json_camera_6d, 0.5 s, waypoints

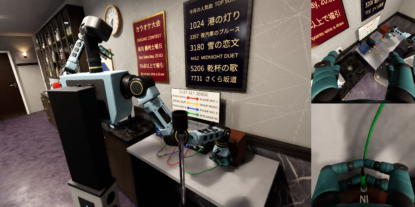R 383 364 917, 9 96 28, -67 -15 73, 0, tips 19 -5 108, 19 7 108, -19 10 107, -19 -12 108. L -361 -366 1207, 81 57 18, 1 28 -96, 112, tips 19 66 131, 19 -66 131, -19 -66 131, -19 66 131. Base. Camera 651, -8 -96 -28
{"right": {"position": [0.383, 0.364, 0.917], "rotation": [-0.736, 0.250, -0.630, -0.672, -0.150, 0.725], "gripper": 0.000, "thumb": [0.019, -0.005, 0.108], "index": [0.019, 0.007, 0.108], "middle": [-0.019, 0.010, 0.107], "ring": [-0.019, -0.012, 0.108]}, "left": {"position": [-0.361, -0.366, 1.207], "rotation": [0.592, -0.775, -0.219, 0.014, 0.281, -0.960], "gripper": 0.112, "thumb": [0.019, 0.066, 0.131], "index": [0.019, -0.066, 0.131], "middle": [-0.019, -0.066, 0.131], "ring": [-0.019, 0.066, 0.131]}, "base": [0.000, 0.000, 0.000]}

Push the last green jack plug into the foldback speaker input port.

{"right": {"position": [0.389, 0.360, 0.923], "rotation": [-0.735, 0.255, -0.628, -0.672, -0.149, 0.725], "gripper": 0.000, "thumb": [0.019, 0.009, 0.094], "index": [0.019, -0.013, 0.087], "middle": [-0.019, -0.010, 0.089], "ring": [-0.019, 0.009, 0.088]}, "left": {"position": [-0.359, -0.366, 1.209], "rotation": [0.593, -0.776, -0.217, 0.013, 0.279, -0.960], "gripper": 0.112, "thumb": [0.019, 0.066, 0.131], "index": [0.019, -0.066, 0.131], "middle": [-0.019, -0.066, 0.131], "ring": [-0.019, 0.066, 0.131]}, "base": [0.000, 0.000, 0.001]}
